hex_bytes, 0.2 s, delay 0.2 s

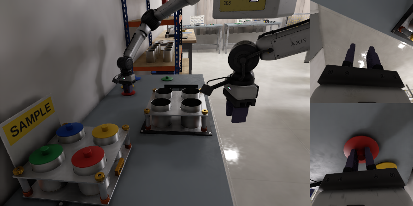R -194 448 1171, 0 100 0, -92 0 40, 21. L 224 293 517, 0 100 0, -5 0 100, 32. Base. Camera 471, -2 42 91, 100 5 0

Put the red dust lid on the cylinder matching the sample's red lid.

8007F96BF800800800E2C800800800800800800A7F800800800
